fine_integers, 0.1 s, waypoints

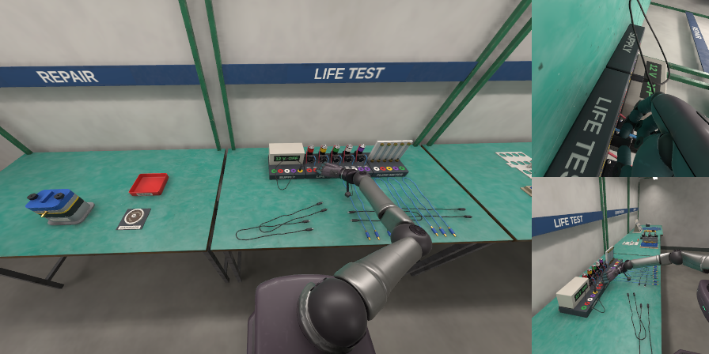R 745 -203 55, 90 3 -44, 0 100 6, 1, tips 13 38 104, 18 62 108, 7 45 62, -10 43 56, -22 42 50. Base. Camera 22 149 785, 67 -2 -74, -3 -100 0
74487,-20314,5491,378,20267,611,65,1264,3753,10445,1785,6165,10830,660,4470,6236,-984,4285,5586,-2181,4195,5046,0,0,0

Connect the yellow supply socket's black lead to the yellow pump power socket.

74518,-20333,5471,371,20094,617,963,1464,2853,10545,1685,6865,10730,660,4370,6736,-984,4085,5986,-2181,3995,5446,3,16,7
